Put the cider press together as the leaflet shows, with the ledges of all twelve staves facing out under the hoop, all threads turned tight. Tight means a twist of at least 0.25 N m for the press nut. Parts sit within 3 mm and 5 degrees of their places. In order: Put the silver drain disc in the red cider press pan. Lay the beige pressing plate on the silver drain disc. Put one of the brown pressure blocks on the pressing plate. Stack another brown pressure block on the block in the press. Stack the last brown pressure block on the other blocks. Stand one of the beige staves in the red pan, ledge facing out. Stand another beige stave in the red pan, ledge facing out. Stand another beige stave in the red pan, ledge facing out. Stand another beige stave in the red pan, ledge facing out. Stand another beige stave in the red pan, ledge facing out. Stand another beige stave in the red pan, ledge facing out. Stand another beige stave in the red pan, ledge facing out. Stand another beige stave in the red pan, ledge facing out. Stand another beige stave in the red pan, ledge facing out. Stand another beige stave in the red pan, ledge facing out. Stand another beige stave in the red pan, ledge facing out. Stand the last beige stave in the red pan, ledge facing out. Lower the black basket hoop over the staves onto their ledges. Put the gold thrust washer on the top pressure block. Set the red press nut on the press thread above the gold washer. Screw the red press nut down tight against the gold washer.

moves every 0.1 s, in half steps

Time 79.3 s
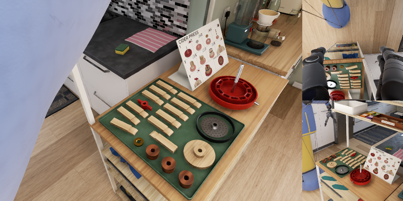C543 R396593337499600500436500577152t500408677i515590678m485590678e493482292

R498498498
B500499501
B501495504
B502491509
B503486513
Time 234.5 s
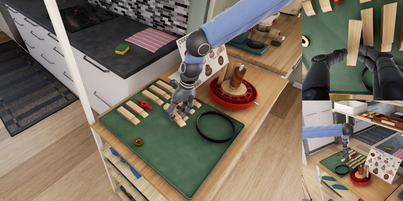C543 R529665400484599497583515554026t500475676i515524678m485523678e627518414

R562470496487542530500
R562476492487542528500
R564478492485540528500
R564480492483540528500
R566480496481540530500
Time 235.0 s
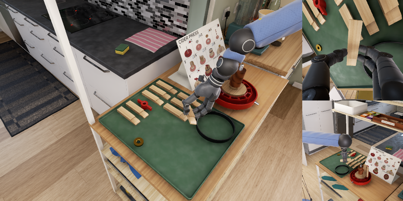C543 R544659399459591496589541517026t500475676i515524678m485523678e670525411

R568482496477538529500
R570482496475538529500e653532444
R570484496473538529500
R574484496469540531500
R578484496465540535500
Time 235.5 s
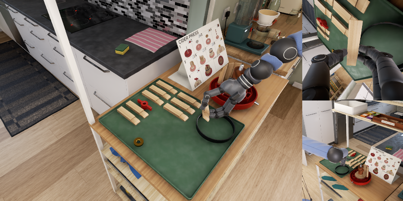C543 R563654399435576495574562474026t500475676i515524678m485524678e709533397

R586484496459540537500
R594484498453540541500
R600486502445540543500
R600490504441536543500
R598496512439530543500
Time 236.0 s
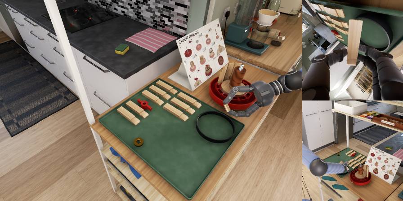C543 R584650400413549494538559429026t500475676i515524678m485524678e740538373

R594504518437526542500
R585510524439522541500e506524490
R573514526445516537500
R565516528451512533500
R555524523457508529500
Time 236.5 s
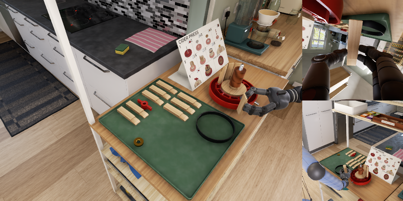C543 R607652408401512495508519402026t500475676i515524678m485524678e743544369

R548530517461506527500
R532534511474504519500
R512536500488504510500
R498524498
R496512496
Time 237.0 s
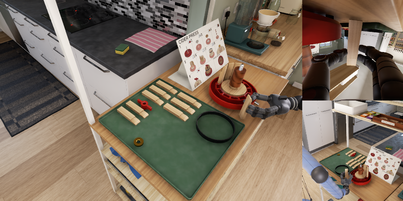C543 R613660410400501497503504400026t500475676i515524678m485524678e737557372

hold
hold
Rt500516495
Rt500508498i500494498m500494498
Rt500499500i500501500m500501500
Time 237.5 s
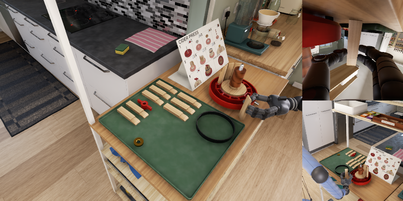C543 R613660410400501497503504400027t500474677i515525678m485524678e736557372

Rt500499500i500502500m500502500
Rt500497500i500503500m500503500
Rt500497500i500503500m500503500
Rt500495500i500505500m500505500
hold
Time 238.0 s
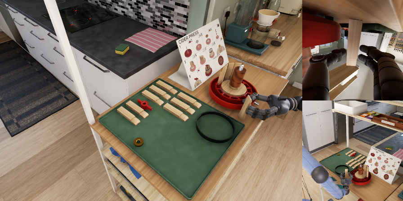C543 R613660410400501497503504400038t500469677i515530678m485529678e736557372

Rt500497500m500503500
hold
Rm500501500
R510494496
R530490499
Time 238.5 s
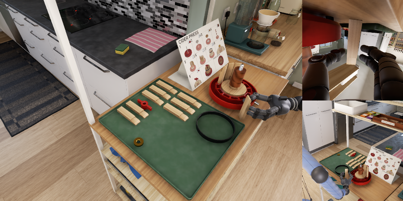C543 R615660410400501497503504400042t500467677i515532678m485531678e737557372

R546474499494506494500
R550452497484516484500
R538434495477524475500
R518428492473528471500
R504426492469532467500
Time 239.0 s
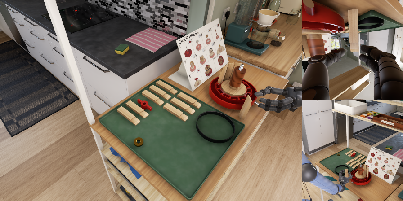C543 R623647410403519513484487402042t500467677i515532678m485531678e753539358

R500422494467534463500
R498422494465536461500t500506500i500494500m500494500e565432400
R494434494463536461500i500495500m500496500e546456417
R486450496463538461500t500506499i500495499m500496499
R478472495463538459500t500504500i500496500m500496500
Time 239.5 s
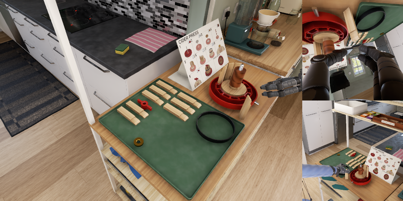C543 R622632410423556531446469422031t500473676i515527678m485527678e766524336

R470488497463536459500t500505500i500495500m500495500
R468496499463536461500
R466498499465534463500t500504500i500495500m500495500
R466500499467534463500t500504499i500497499m500497499
R466500499467534465500t500501500i500499500m500499500
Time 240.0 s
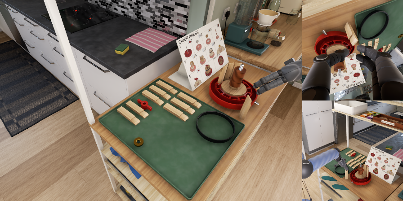C543 R616633410456585528416472453019t500480676i515520678m485521677e756529354

R470504499467534465500t500503499i500498499m500498499
R472510499467532465500t500499501i500500501m500501501
R472514499467532463500t500502500i500499500m500499500
R474522497465534463500t500506498i500495499m500495499
R476522497469532465500t500499500i500499500m500499500e374504599
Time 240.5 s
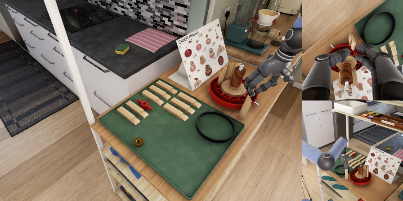C543 R611637410488599509401490486012t500483675i515518677m485518677e728536384

R482518498477524473500e400486572
R488510498484516482500i500502501e431482546
Re465492523
R498500494496502496500
hold
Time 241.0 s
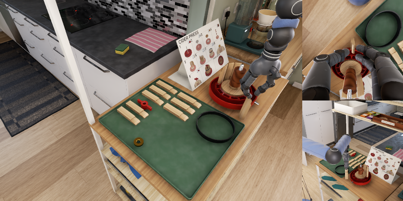C543 R609639410500600500400500496018t500479676i515519678m485519678e713533394

hold
hold
hold
R496500496
hold
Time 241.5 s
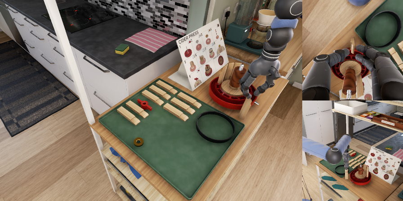C543 R609640410500600500400500496018t500479676i515519678m485519678e712533395

hold
hold
R500508498500502500500e504498498
R500518498500504500500e500496500
R500528498e498492502
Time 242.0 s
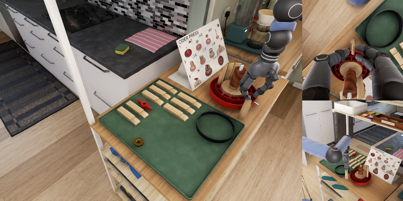C543 R609642410500600500400500498018t500479676i515519678m485519678e712533395

R500532496e498492502
R500528496e498492502
R500518498e502490500
R500508498
hold
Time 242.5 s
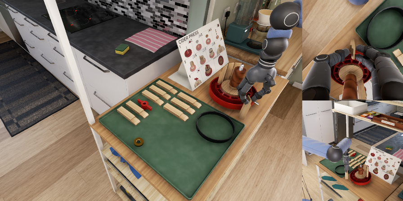C543 R609649410500600500400500498018t500479676i515519678m485519678e710530396

hold
Rt500504500i500496500m500497500
Ri500495500m500496500
Rt500504500i500495500m500496500
Rt500504500i500495500m500496500
Rt500504500i500495500m500496500
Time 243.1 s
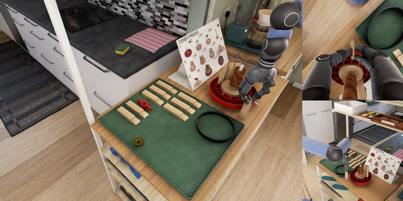C543 R609648410500600500400500498009t500484676i515514678m485515678e710531396

Rt500499500i500499500m500496500
Rt500503498i500497498m500498499
Rt500509496i500493497m500495498
Rt500515494i500490495m500492496
Ri500489496m500491496
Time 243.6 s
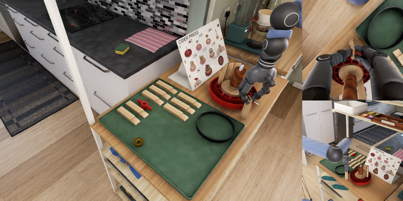C543 R609649410500600500400500498005t500485676i515512678m485514678e710531396

Rm500490496
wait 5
R500496496
hold
hold
R500496498
R500492498
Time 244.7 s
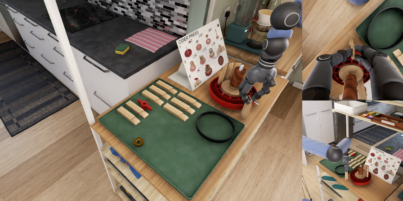C543 R609648410500600500400500498005t500486676i515512678m485514678e710531396

R500476496500498500500
R506456496500494500500
R524432497500482500500
R542418503500470502500
R553422533498464502500
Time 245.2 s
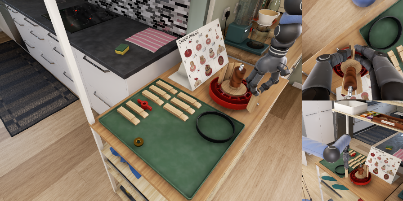C543 R616634411499600500402499483005t500486676i515512678m485514678e717527392

R552438567498464500500
R546456597498466500500e514458488
R539468607500468500500
R537470617500468500500
R535476615500468500500e486486510
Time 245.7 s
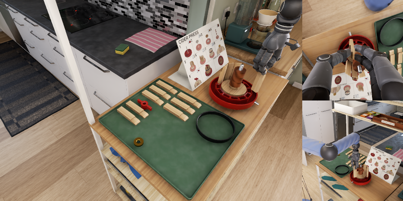C543 R627625438498600497411497454005t500486676i515512678m485514678e722519389

R521488611502466500500e461470523
R505498610502464500500e443452533
R480516600502462500500e427468542
R462532581502462500500e423494544
R459538549502476500500e435508536
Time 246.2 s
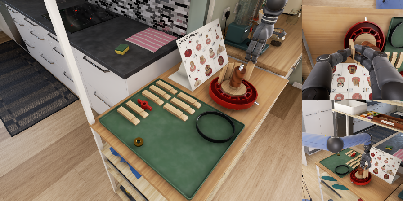C543 R624629463498600496430496428005t500486676i515512678m485514678e707512397

R467532521504490500500e457512523
R482518504e478508511
Re494508504
hold
hold
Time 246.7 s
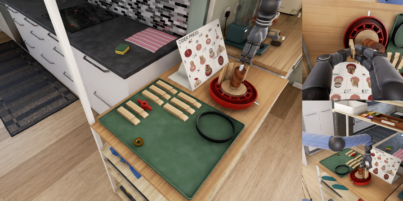C543 R621632465498600498432497427005t500486676i515512678m485514678e702513400

hold
hold
hold
R496496496
R498496496
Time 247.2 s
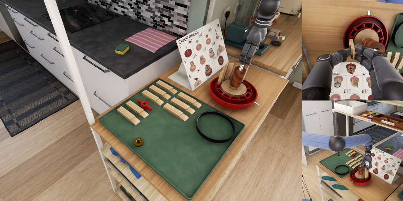C543 R621633465498600498432497427005t500486676i515512678m485514678e702513400

hold
hold
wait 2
R500498496500502500500
R500500496498504502500
R502500496498504502500
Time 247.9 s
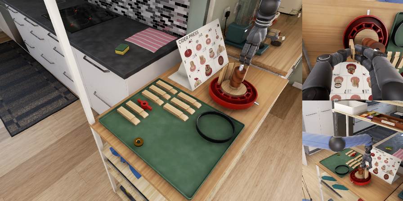C543 R621633465497600497430496428005t500486676i515512678m485514678e702514400

R502500496500504500500
R500500496500504500500
R500502496
R500504496
R500508496
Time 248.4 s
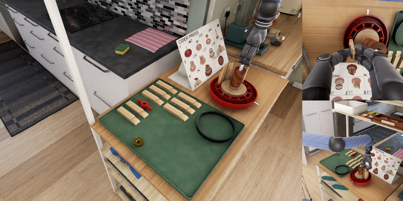C543 R621634465497600497429495430005t500486676i515512678m485514678e702514400

R500508496
R500508496
R498506496
R498506496
R498506498
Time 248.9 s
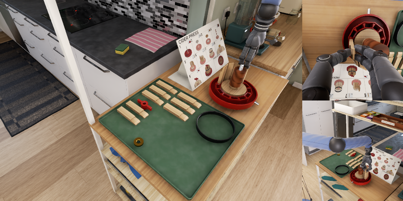C543 R621637465497600497429495430005t500486676i515512678m485514678e702516400

R500508498
R500508496
R500508496
R500508496
R498508496
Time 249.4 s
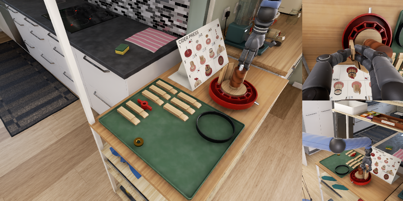C543 R621641465497600497429495430005t500486676i515512678m485514678e701517400

R498506498
R500504498
R500496496
hold
hold
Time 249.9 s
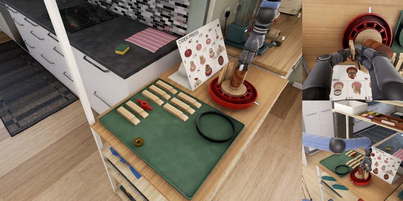C543 R621641465497600497429495430005t500486676i515512678m485514678e701518400

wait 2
Rt500512495i500489495m500489495
Rt500507498i500494498m500494498
Rt500501500i500499500m500499500
Rt500499500i500501500m500502500
Rt500498500i500503500m500503500
Rt500498499
hold
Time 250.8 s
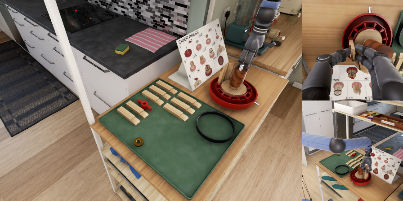C543 R621641465497600497429495430010t500483676i515515678m485516678e701518400

Ri500502500
Rt500499501i500502500
R500486498
R500468498t500499501
R494444498500494500500t500492500i500508500m500508500
R482420500500478500500t500487500i500513500m500514500
